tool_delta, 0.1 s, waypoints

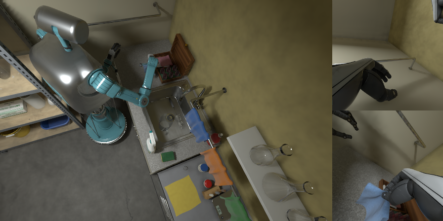R 28 1096 900, 0 99 15, 0 -15 99, 0, tips 16 44 122, 17 58 126, 4 51 123. L -234 1087 1023, 47 11 88, -6 99 -9, 34, tips 15 -22 124, 21 -71 126, 4 -71 126. Base. Camera 1278, 14 91 40, 99 -15 0

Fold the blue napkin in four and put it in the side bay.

R500500500500500498501t502521490i503480492m500495498 L500500500500500500499t500500500i500500500m500501500 B500500500
